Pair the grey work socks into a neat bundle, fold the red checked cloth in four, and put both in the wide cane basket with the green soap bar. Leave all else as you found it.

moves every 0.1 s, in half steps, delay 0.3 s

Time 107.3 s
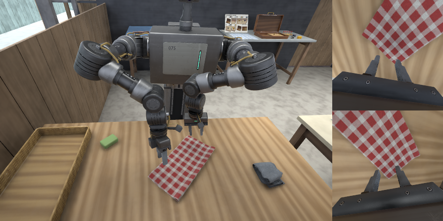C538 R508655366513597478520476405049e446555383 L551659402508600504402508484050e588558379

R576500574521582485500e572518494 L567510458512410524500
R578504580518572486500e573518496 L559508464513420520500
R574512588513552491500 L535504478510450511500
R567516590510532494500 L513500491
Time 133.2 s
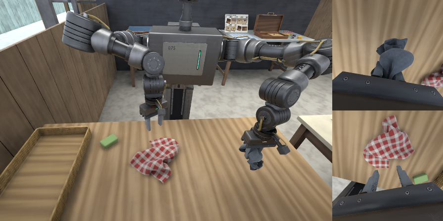C538 R493630387500600500420500439050e437535391 L591639356500600500401500490020e635547392

R492526523500414500500e497512497 L594536504e560518532
R494528523500408500500e497512497 L604542504e563520535
R492530525498404499500e495514495 L608548505e561526537
R490530524499402498500e493518494 L598556505e552534532
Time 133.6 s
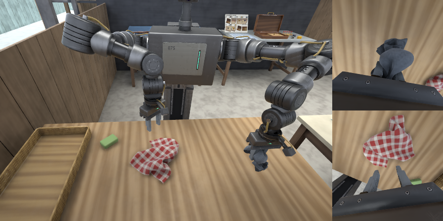C538 R491634390500600500453500412047e437536390 L604644357500600500401500490020e642550396

R490530524499402498500 L567568505e529538516
R490528522498404499497 L534580503
R490528522498404499500 L512580501
R490528522498404499496 L502572499
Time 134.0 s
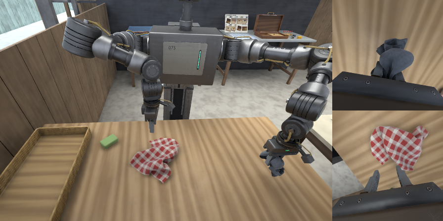C538 R490639394501600499509499400047e436540389 L620654358500600500401500490020e651556402

R490530524498404499500 L500558500
R490534524496404499500e498528493 L499546502498500499540
R492548523496412499500 L499526502498500499540
R495562519498428499500 L500504500500500500540
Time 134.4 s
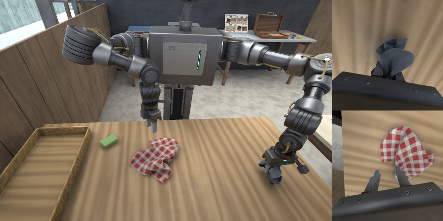C538 R488645399502600499568498427043e435545388 L622669358500600501401500490020e650565400

R495568513500456500500 L500472500500500500540
R497558503500482500500 L498442499500500500537
R498534499 L496412501
R499514502 L491396502500500500504
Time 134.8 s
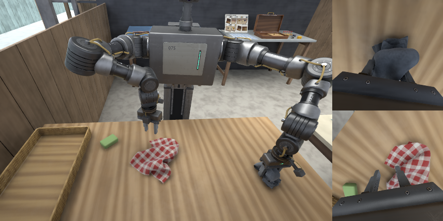C538 R487656402503600499595497468043e435556386 L622670358500600500401500490067e650566400

L474394506
L454402511500500500485e489438503
L431416513e471442490
L417428516502500501490
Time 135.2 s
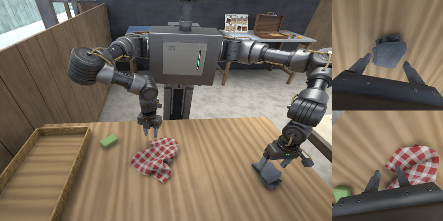C538 R487661403503600499595497470043e435560385 L620652358500600499401500490085e652556403

L408438519
L406442521502500501490
L404442520e444456477
R500498500 L404444520500500500494e435442481
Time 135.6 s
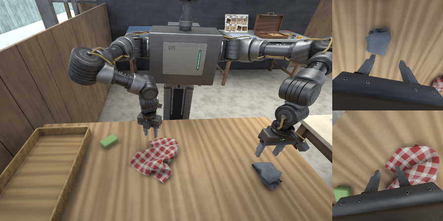C538 R486661402503600499595496470043e435560385 L604637361500600500401500490066e646546400

L415450517e438444486
L432460515e451460489
L461476508
hold
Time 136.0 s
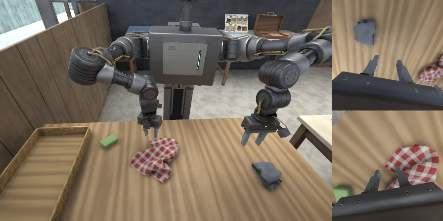C538 R486660402503600499595496470043e435560385 L586626365500600499401500490050e634535397

hold
hold
L499500502
hold
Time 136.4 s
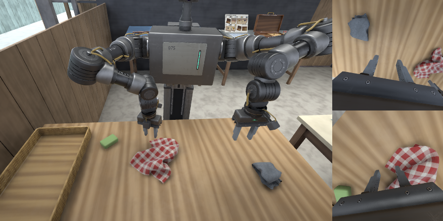C538 R487660402503600499595497470043e435560385 L581623366500600500401500490050e631533396

hold
hold
hold
R500518500
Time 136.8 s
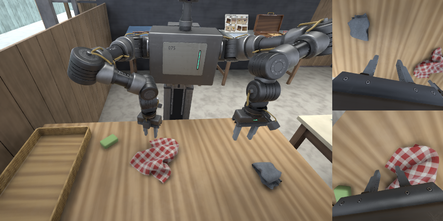C538 R486660402503600499595496470043e435560385 L581623366500600500401500490050e631533396

R501536498
R501548496
R501548496
R501542498
R500532500e505522497
R500518500e502510499
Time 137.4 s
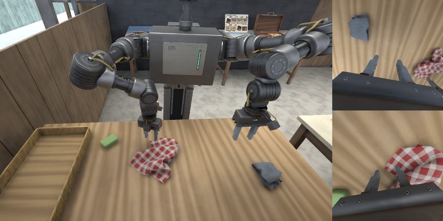C538 R487667402503600499595497470043e435568385 L581623366500600500401500490050e631533396

R502506501498500499485
R506504500
R513506497500500500471
R518504494
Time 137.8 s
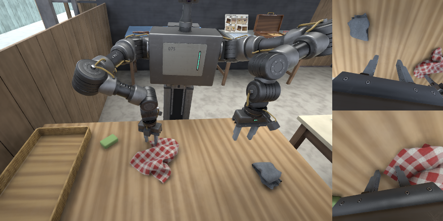C538 R487672402503600499595497470043e436570384 L581622366500600500401500490050e631533396

R516506494500500500492
R518506494500500500493
R516506496
R511506497500500500495
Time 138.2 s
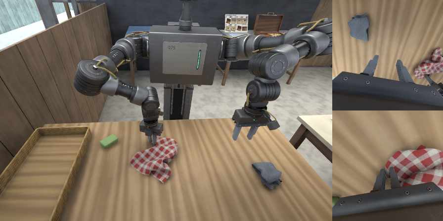C538 R489672401503600499595496470009e438570384 L581623366500600500401500490050e631533396

hold
hold
hold
hold
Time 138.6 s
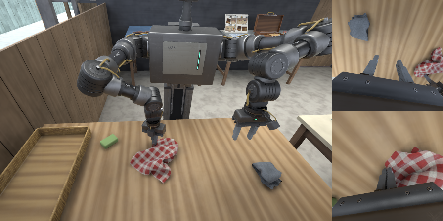C538 R492672400503600499595496470002e441571383 L581623366500600500401500490050e631533396

R500476492500514500500
R500444484502528501500
R500410477502542501500
R500398477502546501500
R500392475502548501500e489402518
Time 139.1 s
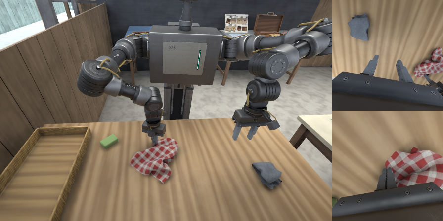C538 R492669399503600498593496465002e440566383 L581623366500600500401500490050e631533396

R500394475502548501500
R499394473502550501500
R499394473503554503500
R499392471504560501500
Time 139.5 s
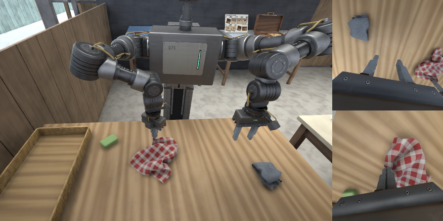C538 R492650394503600499578497437002e437548386 L581623366500600500401500490050e631533396

R499392473502564501500 L498498501499504502500
R499390471500572500500e490424539 L483490502497528518500
R499392471501578502500 L466478505492554537497
R502392468502584501500e504428540 L455470507485570550500
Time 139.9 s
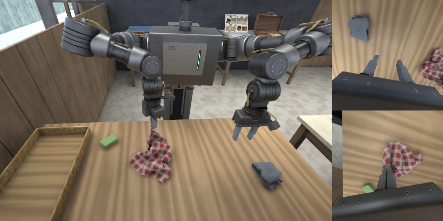C538 R492628389502600500549499413002e433533393 L581623366500600500401500490050e631533396

R503390466502590501500e511422546 L452468510477576556500
R501390465501596502500e518420550 L448468509469576556500
R498392467501598502500e524426550 L446466509463576556500
R498394467500600500500e531426554 L444466508454572556500
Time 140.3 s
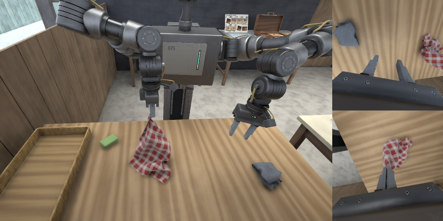C538 R492607383501600500496500400002e434518401 L574618367475597498406477527050e645537402

R499394465500602500500e536432553 L447466507448568557500
R501394465500602500500e548436552 L446466509440562555500
R500396467501600502500e556444546 L448466509436556556497
R500406469499590502500e561450543 L450468508435546551500
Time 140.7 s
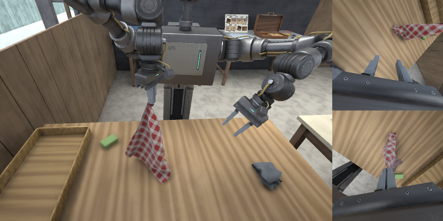C538 R491583375501600500429501430002e439503411 L562611369436577495451464579047e658548410

R498422475499576502500e557462536 L457472507440536546500
R498452483500546500500e538480522 L472482505459522531500
R500482494500518500500
L496498499
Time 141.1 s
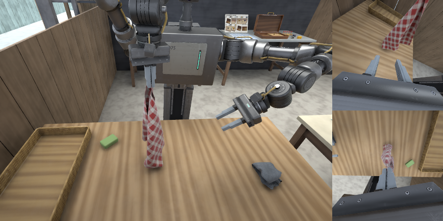C538 R492564369500600500401500485002e450493420 L553605370413548494489493599044e664560414

hold
R498500501
hold
hold
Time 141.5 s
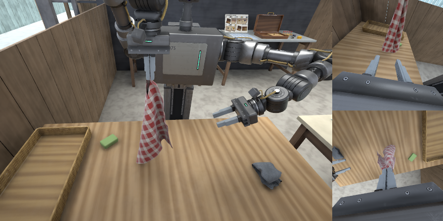C538 R492561368500600500400500493002e452493421 L551604371410542494493500600044e664563414

R500500500
hold
hold
hold
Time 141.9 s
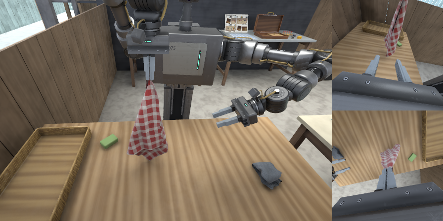C538 R492561368500600500400500493002e452493421 L551604371410542494493500600044e664563414

hold
hold
hold
hold
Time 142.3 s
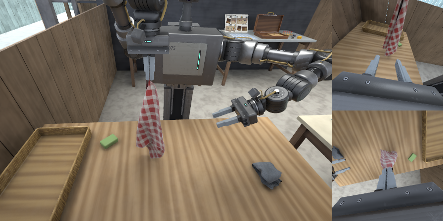C538 R491561368500600500400500493002e452493421 L551604371410542494493500600044e664563414

hold
hold
hold
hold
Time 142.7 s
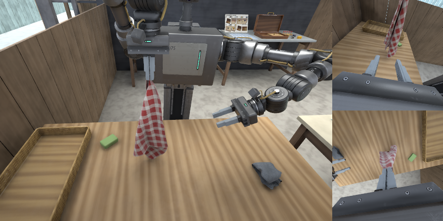C538 R491561368500600500400500493002e452493421 L551604371410542494493500600044e664563414

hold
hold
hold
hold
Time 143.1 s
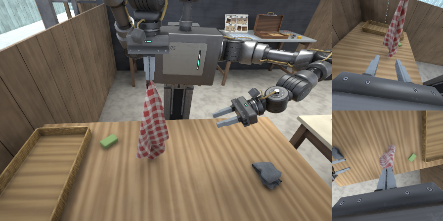C538 R491561368500600500400500493002e452493421 L551604371410542494493500600044e664563414

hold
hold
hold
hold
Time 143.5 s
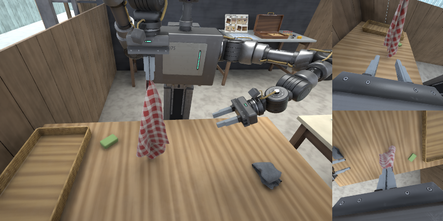C538 R491561368500600500400500493002e452493421 L551604371410542494493500600044e664563414

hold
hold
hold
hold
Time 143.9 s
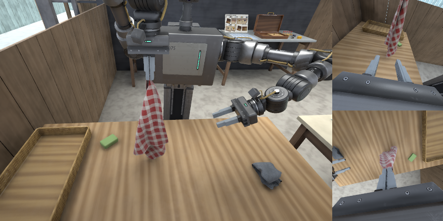C538 R491561368500600500400500493002e452493421 L551604371410542494493500600044e664563414

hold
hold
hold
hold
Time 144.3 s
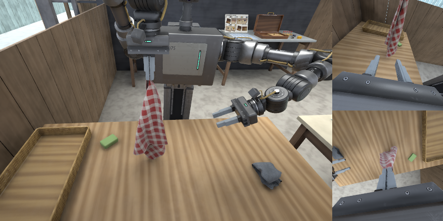C538 R491561368500600500400500493002e452493421 L551604371410542494493500600044e664563414

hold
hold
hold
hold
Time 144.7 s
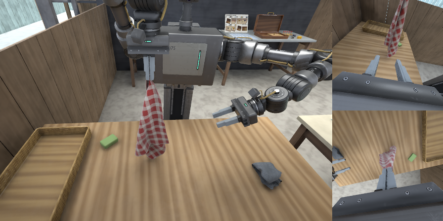C538 R491561368500600500400500493002e452493421 L551604371410542494493500600044e664563414

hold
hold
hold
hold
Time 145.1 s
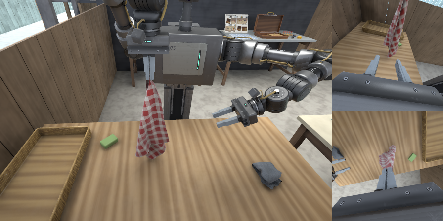C538 R491561368500600500400500493002e452493421 L551604371410542494493500600044e664563414

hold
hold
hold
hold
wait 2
